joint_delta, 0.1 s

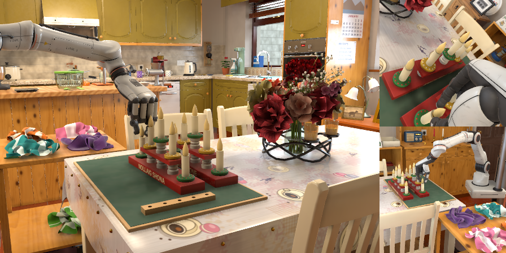R joints -43 32 68 -61 90 60, 635 374 903, -4 3 -100, 80 -60 -5, 9, tips 22 43 176, 24 85 178, 9 63 99, -14 59 88, -31 58 80. Torso joints 333. Camera 695 -863 1136, 8 98 -18, 100 -9 -1

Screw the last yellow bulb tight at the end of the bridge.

R500500500500500500494t486506500i512495500m500500500r500500500l500500500
